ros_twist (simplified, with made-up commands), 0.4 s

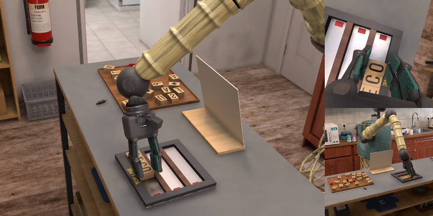R 854 -155 57, 3 42 -91, 99 -10 -1, 41. Base. Camera 1303 589 752, -47 -72 -51, -85 53 4

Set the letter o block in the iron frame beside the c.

twist: {linear: {x: -0.005, y: -0.004, z: -0.010}, angular: {x: 0.01, y: -0.03, z: 0.00}}
gripper: {position: 0.056}
cmd_vel: {linear: {x: 0.000, y: 0.000}, angular: {z: 0.000}}
